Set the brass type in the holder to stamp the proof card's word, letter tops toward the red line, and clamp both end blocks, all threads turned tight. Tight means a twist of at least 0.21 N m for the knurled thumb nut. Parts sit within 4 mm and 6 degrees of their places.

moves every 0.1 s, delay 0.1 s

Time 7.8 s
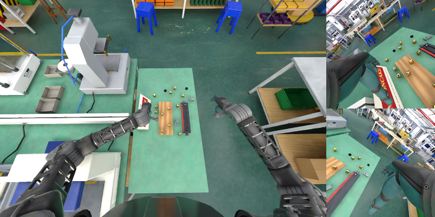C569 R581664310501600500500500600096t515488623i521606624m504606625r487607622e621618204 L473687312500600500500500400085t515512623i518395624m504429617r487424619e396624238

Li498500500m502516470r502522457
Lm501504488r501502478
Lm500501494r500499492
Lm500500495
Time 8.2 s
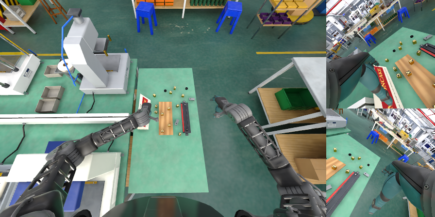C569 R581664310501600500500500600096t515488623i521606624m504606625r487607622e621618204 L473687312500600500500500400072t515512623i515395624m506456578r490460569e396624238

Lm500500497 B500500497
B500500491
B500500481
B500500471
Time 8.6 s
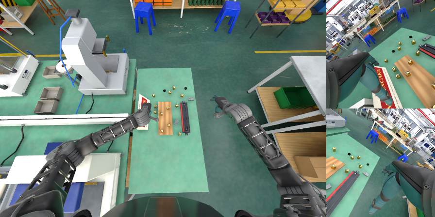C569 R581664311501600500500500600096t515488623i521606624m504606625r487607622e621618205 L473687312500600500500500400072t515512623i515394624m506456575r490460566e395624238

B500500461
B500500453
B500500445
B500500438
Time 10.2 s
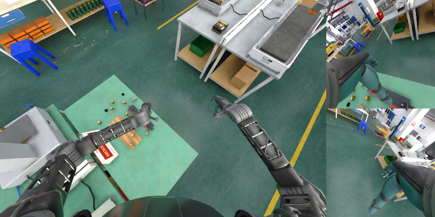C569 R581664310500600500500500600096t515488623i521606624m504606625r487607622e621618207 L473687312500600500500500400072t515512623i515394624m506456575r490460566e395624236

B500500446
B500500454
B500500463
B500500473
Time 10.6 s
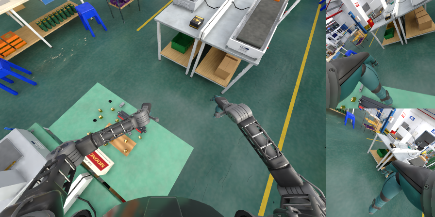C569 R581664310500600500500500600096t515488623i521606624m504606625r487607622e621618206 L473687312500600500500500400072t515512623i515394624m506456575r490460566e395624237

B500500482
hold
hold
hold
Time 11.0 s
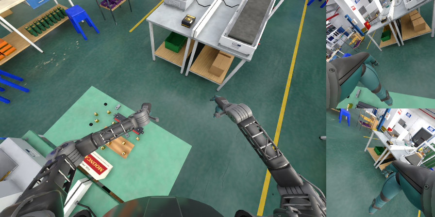C569 R581664310501600500500500600096t515488623i521606624m504606625r487607622e621618204 L473687312500600500500500400072t515512623i515394624m506456575r490460566e396624238

hold
hold
L497499496500506500500t500491502i500508502
L494497492500513500500t500488501i500511501
L490496488500519500500t500487501i500513501
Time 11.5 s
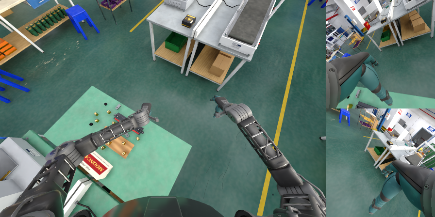C569 R581664311501600500500500600096t515488623i521606624m504606625r487607622e621618204 L473686312500600500496500400068t515510624i515397625m506456575r490460566e394624238

L489494485500525500500t500489500i500511500
L486493481499532500500t500489500i500512500
L483492477499537500500t500489500i500511500
L482492476499538500500t500497500i500503500m500500499e467459499
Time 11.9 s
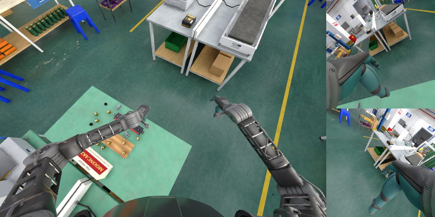C569 R581664310501600500500500600096t515488623i521606624m504606625r487607622e621618204 L468684305500600500461500408044t515494625i515414626m506456575r490460566e382615236

L483492476499538499500i500501500e473459503
L485492478499536499500t500497500i500502500e480461506
L485493479499534500500t500497500e486465507
L485493481499532500500t500497500m500500501
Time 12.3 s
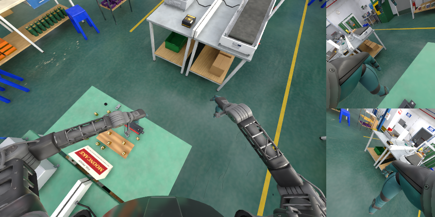C569 R581664310501600500500500600096t515488623i521606624m504606625r487607622e621618204 L461681295500600500419500442037t515489625i515419625m506456574r490460566e371598236

L485493481499532499500t500496500i500505500m501500500r500500499
L485493480499533499500t500490499i500512499m500500497r500500497
L485492478499535500500t500499500i500499500m499500500r501500500
L484491476499539500500t500503500m500500501r500500501
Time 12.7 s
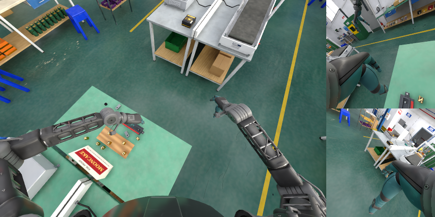C569 R581664310501600500500500600096t515488623i521606624m504606625r487607622e621618204 L454678287500600501401500485027t515483625i515426625m507456573r490460565e367590236

L482491475499541500500m500500502
L482491476499539500500t500502500
L484492479498535500500
L487494483498529500500
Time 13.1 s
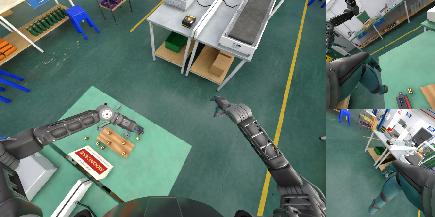C569 R581664310501600500500500600096t515488623i521606624m504606625r487607622e621618204 L447674277500600501409499541032t515486625i515421626m506456574r490460566e366588236

L490495487499522500500
L493496491499516501500
L496498495499510501500
L498500498
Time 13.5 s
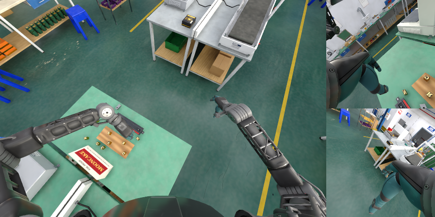C569 R581664310501600500500500600096t515488623i521606624m504606625r487607622e621618204 L443672271500600500428500569032t515486625i515421625m506456574r490460566e367588237

L499500499500501500500
hold
hold
R500501500 L500501500
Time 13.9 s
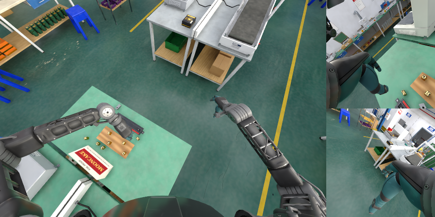C569 R581664311501600500500500600096t515488623i521606624m504606625r487607622e621618204 L442672270500600500430500572032t515486625i515421625m506456574r490460566e367588237

R500504500e500505500 L500504500e500501502
R500509500e500510500 L500509500e500506502
R500514500e501514500 L501513500e500513501
R500517500e501518500 L501518500e500518500
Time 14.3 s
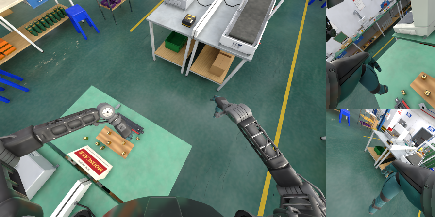C569 R581664311501600500500500600096t515488623i521606624m504606625r487607622e621617204 L442672270500600500430500572032t515486625i515421625m506456574r490460566e367586238

R500522500e500521500 L500522500e500522500
R500526500e499523499 L500526500e501524500
R500527500e498523499 L500527500e501524501
R500523500e499522499 L500524500e501522501
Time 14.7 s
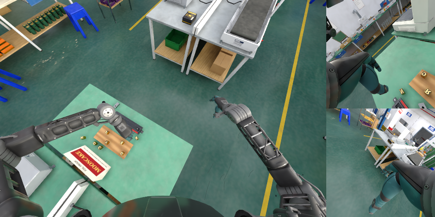C569 R581665311501600500500500600096t515488623i521606624m504606625r487607622e621617204 L442673270500600500430500572032t515486625i515421626m506456574r490460566e367586238

R500521500e500521500 L500520500e500520500
R500521500e500521500 L500520500e500521500
R500520500e501520500 L500520500e499521499
R500520500e500520500 L500521500e500521500
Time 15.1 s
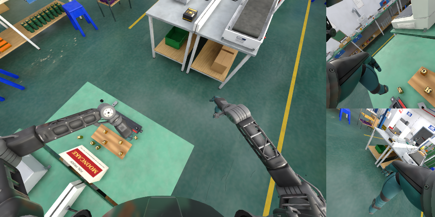C569 R581666311501600500500500600096t515488623i521606624m504606625r487607622e621617204 L442673270500600500430500572032t515486625i515421625m506456574r490460566e367587238

R500519500e500520500 L500520500e500520500
R500519500e500520500 L500519499e500519500
R500519500e501520500 L500518500e499519500
R500520500e500521500 L500520500e500521500
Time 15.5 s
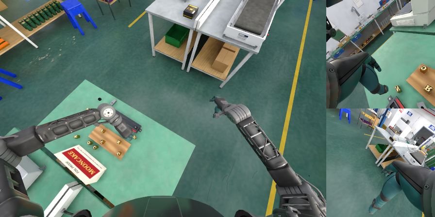C569 R581665310501600500500500600096t515488623i521606624m504606625r487607622e621617204 L442673270500600500430500572032t515486625i515421625m506456574r490460566e367587238

R500522500e500521500 L500522500e500522500
R500521500e500521500 L500521500e500521500
R500520500e500521500 L500520500e500521500
R500520500e500521500 L500520500e500520500
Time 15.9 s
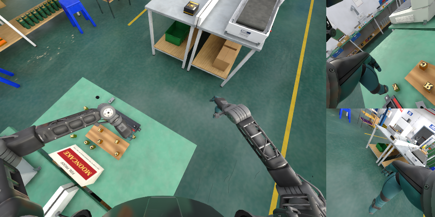C569 R581665310501600500500500600096t515488623i521606624m504606625r487607622e621617204 L442673270500600500430500572032t515486625i515421625m506456574r490460566e367587238

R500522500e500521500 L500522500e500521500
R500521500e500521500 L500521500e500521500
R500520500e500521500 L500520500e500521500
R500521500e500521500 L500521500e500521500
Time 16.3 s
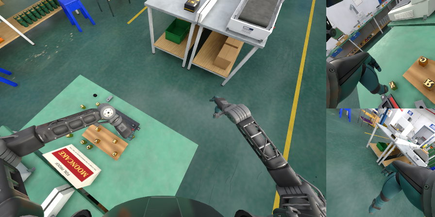C569 R581665311501600500500500600096t515488623i521606624m504606625r487607622e621617204 L442673270500600500430500572032t515486625i515421626m506456574r490460566e367587238

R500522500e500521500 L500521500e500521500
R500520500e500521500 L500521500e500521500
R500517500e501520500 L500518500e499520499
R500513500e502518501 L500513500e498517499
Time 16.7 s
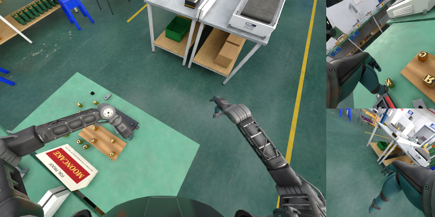C569 R581665310501600500500500600096t515488623i521606624m504606625r487607622e621617204 L442673270500600500430500572032t515486625i515421625m506456574r490460566e367587238

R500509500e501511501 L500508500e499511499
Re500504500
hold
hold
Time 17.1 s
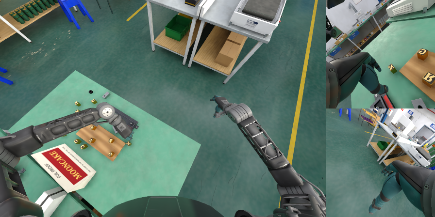C569 R581664311501600500500500600096t515488623i521606624m504606625r487607622e621618204 L442671270500600500430500572032t515486625i515421625m506456574r490460566e367587237

hold
hold
L500499492
L500498483500499500500
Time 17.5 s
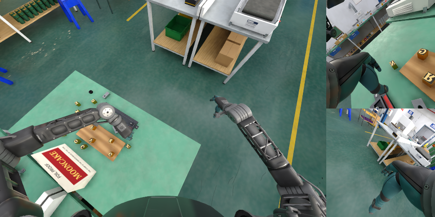C569 R581664310501600500500500600096t515488623i521606624m504606625r487607622e621618204 L442671270500600500430500572032t515486625i515421625m506456574r490460566e367587238

L499497474500498500500
L499496469500498500500
L499496469500498500500
L499498472500498500500
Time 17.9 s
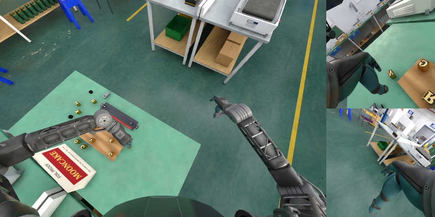C569 R581664310501600500500500600096t515488623i521606624m504606625r487607622e621618204 L442670258500600500429500570032t515486625i515421625m506456574r490460566e363585231

L500503482
L500506492
L500506498
hold
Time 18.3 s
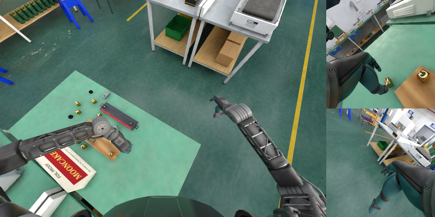C569 R581664310501600500500500600096t515488623i521606624m504606625r487607622e621618204 L442671252500600500427500569032t515486625i515421625m506456574r490460566e361584227

L500501500
hold
hold
L499505501500499500500t500494500i500505500
L499509501
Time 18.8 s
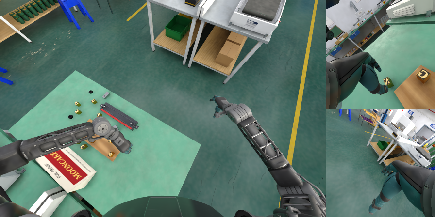C569 R581664310501600500500500600096t515488623i521606624m504606625r487607622e621618204 L442672252500600500428500569032t515486625i515421625m506456574r490460566e361584227

L500513500t500495500i500505500
L500516500500499499500t500495500i500505500
L500516500i500505500
R500500500 L500514500t500496500i500505500
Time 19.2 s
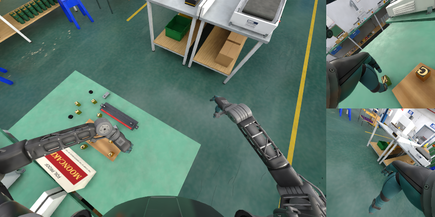C569 R581664310501600500500500600096t515488623i521606624m504606625r487607622e621618204 L442677252500600500427500568022t515479625i516427626m506456574r490460566e362586228

L500511500t500495500i500505500
L500508500t500495500i500505500
Lt500495500i500506500
Lt500495500i500506500
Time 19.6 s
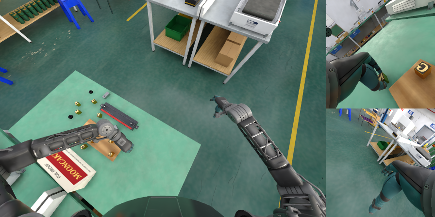C569 R581664310501600500500500600096t515488623i521606624m504606625r487607622e621618204 L442682252501600500426501568014t515474625i516433626m506456574r490460566e363588229

L500500500t500497499i500504499
Lt500490497i501509497m500500498r500500498
Lt501484495i502515495m500500497r500500497
Lt501482494i502517494m500500497r500500497
Lt501482495i502518494m500500497r500500497
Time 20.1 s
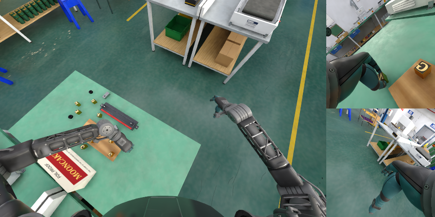C569 R581664310501600500500500600096t515488623i521606624m504606625r487607622e621618204 L442682252501600500426500568010t515472624i516436625m506456573r490460564e363589229

Lm500500497r500500497
Lm500500497r500500497
Lm500500497r500499497
L500498500
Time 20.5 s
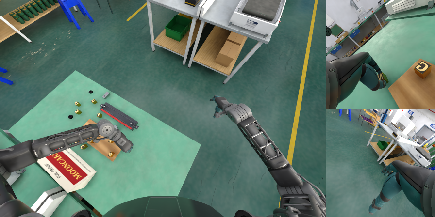C569 R581664310501600500500500600096t515488623i521606624m504606625r487607622e621618204 L442682252501600500426500568010t515471624i515436625m506456569r490460560e363589229

L500491500m500500497r500499497
L500483501e496490499
L499473501m500500497r500499498
L498466503500498500500
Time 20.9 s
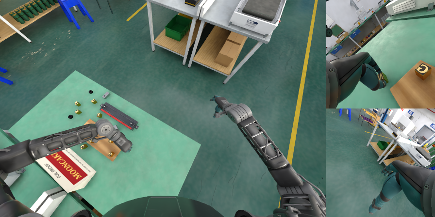C569 R581664310501600500500500600096t515488623i521606624m504606625r487607622e621618204 L442678252501600500426500568010t515471624i515436625m506456565r490458557e362586228

L493467514500487500500
L486475527500474501500m500499499r500499500
L481486538499465501500
L479495542499461500500
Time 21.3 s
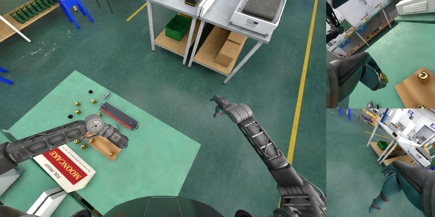C569 R581663310501600500500500600096t515488623i521606624m504606625r487607622e621618204 L439665258500600501415500552010t515471624i515436625m506456563r490457556e359579222

L479500544500459500500
L478501544501458501500
L478501545501458501500
L478501544501458500500
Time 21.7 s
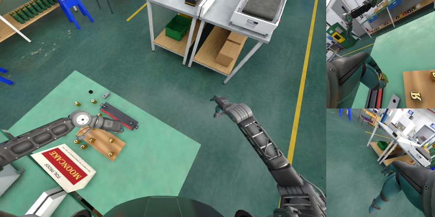C569 R581664310501600500500500600096t515488623i521606624m504606625r487607622e621618204 L429664277500600500400500495011t515471624i515436625m506455563r490457556e357575217

L479501542501460500500
L480500541500462501500
L481502539500464501500
L483506537501466501500e503503512
